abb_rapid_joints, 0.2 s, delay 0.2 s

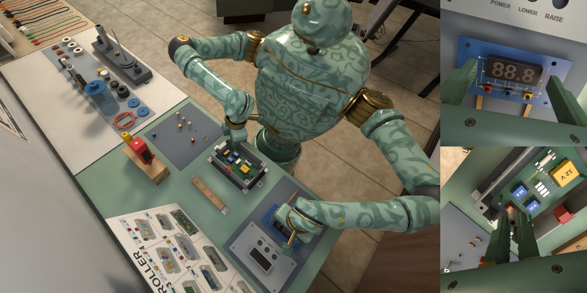R joints 117 21 -95 111 -109 104 -94, 418 -42 978, 0 -1 -100, 50 87 -1, 10. L joints 113 53 -107 103 124 -98 78, 514 284 905, 0 1 -100, 0 -100 -1, 86. Torso joints 245. Base. Camera 739 198 1616, -36 -35 -86, -70 72 0
T_ROB_R: MoveAbsJ [117.5,21.1,-94.7,111.4,-108.8,104.3,-93.6], vmax, fine, tool0;
T_ROB_R: g_MoveTo 10.3;
T_ROB_L: MoveAbsJ [113.2,53.3,-106.8,102.6,124.3,-97.5,77.7], vmax, fine, tool0;
T_ROB_L: g_MoveTo 85.9;
Set_torso [245.3];
Set_base [0.0,0.0,0.0];

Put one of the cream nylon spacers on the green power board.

T_ROB_R: MoveAbsJ [115.3,4.3,-93.9,99.6,-109.3,102.6,-87.7], vmax, fine, tool0;
T_ROB_R: g_MoveTo 0.2;
T_ROB_L: MoveAbsJ [113.2,53.2,-106.7,102.6,124.3,-97.5,77.7], vmax, fine, tool0;
Set_base [0.1,0.1,0.0];
